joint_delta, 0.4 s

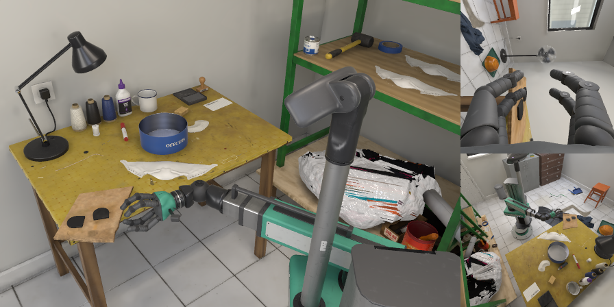R joints -67 47 47 89 -60 -89, 124 724 67, -61 80 -2, -1 2 100, 42, tips 18 -29 147, 18 29 147, -18 29 146, -18 -29 147. Torso joints 502. Camera -809 331 972, 82 8 -56, 11 -99 2

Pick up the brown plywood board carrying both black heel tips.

R500500500513500493499t500500499i500501500m500500500r500500500 T452
